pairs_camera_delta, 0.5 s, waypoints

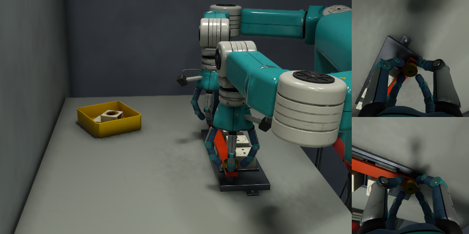R 92 -1 1331, 0 94 34, 31 -33 89, 37, tips 0 -25 123, 25 0 123, 0 25 123, -25 0 123. L 113 89 1080, -1 94 34, -11 34 -94, 37, tips 0 26 123, 25 0 123, 0 -25 123, -25 0 123. Base. Camera 508, 0 -94 -34

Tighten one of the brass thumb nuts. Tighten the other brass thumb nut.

R: position x=-1 y=+0 z=+0 rotation rx=+0.0 ry=+5.7 rz=+2.0 grip=-16 thumb thumb_x=+0 thumb_y=+9 thumb_z=+0 index index_x=-6 index_y=+0 index_z=+0 middle middle_x=+0 middle_y=-8 middle_z=+0 ring ring_x=+7 ring_y=+0 ring_z=+0 | L: position x=+0 y=-1 z=+0 rotation rx=+0.0 ry=+5.5 rz=+1.9 grip=-26 thumb thumb_x=+0 thumb_y=-7 thumb_z=+0 index index_x=-8 index_y=+0 index_z=+0 middle middle_x=+0 middle_y=+9 middle_z=+0 ring ring_x=+10 ring_y=+0 ring_z=+0 | base forward=+0 left=+0 turn_left=+0.0
